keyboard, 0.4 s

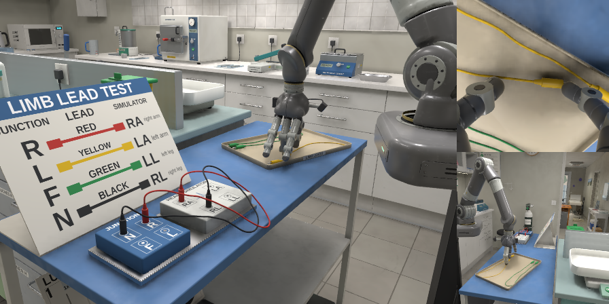R 201 374 1139, 2 100 3, -48 3 -88, 70, tips 0 -47 174, 30 125 157, 0 46 176, -30 125 156. Base. Camera 409, 0 33 94, 100 -1 0

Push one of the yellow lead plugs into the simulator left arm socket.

> d15 w29 x1
